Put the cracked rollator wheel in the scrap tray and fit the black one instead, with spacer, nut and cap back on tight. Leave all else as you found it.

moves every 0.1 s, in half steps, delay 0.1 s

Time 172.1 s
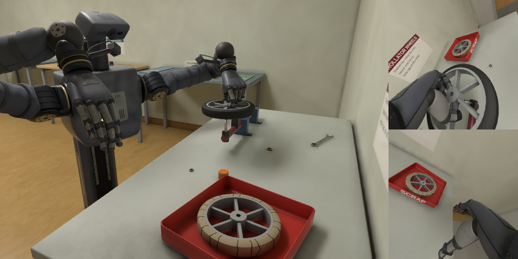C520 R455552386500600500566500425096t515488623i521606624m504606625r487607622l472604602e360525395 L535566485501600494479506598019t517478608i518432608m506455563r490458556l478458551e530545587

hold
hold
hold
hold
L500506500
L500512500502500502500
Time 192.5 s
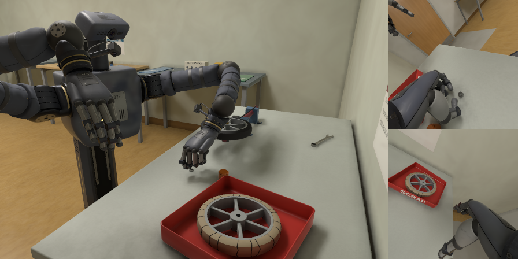C520 R455552386500600500566500425096t515488623i521606624m504606625r487607622l472604602e360525395 L503606444496600497575505566010t517471606i518435607m506457574r490460566l478461560e541542534

L494522508
L498516504
L500510500
hold
L500504500
Lt500497501i500504500
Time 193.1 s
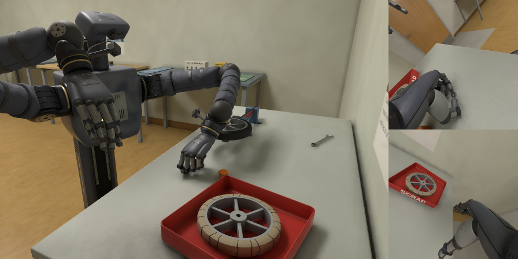C520 R455552386500600500566500425096t515488623i521606624m504606625r487607622l472604602e360525395 L502609445496600496575505566010t517471606i518435607m506457574r490460566l478461560e541543535

Lt500496501
Li500505500
Li500505500
Lt500498500i500505500
Lt500498500i500505500
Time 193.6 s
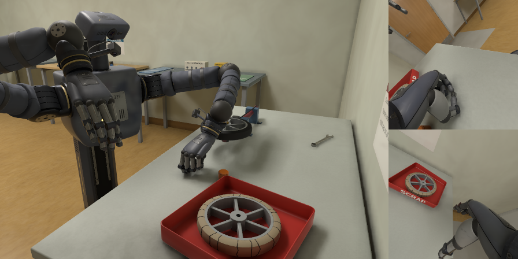C520 R455552386500600500566500425096t515488623i521606624m504606625r487607622l472604602e360525395 L502609445496600496575505566004t517467606i518441608m506457574r490460566l478461560e541543535

Lt500501500i500501499
Lt501498499i501502498m500500498r500500498l501499498
Lm500500497r500500497
Lt501497499i501504499m500500497r500500497l501500497
Li500504499m500500497r500500497l500500498
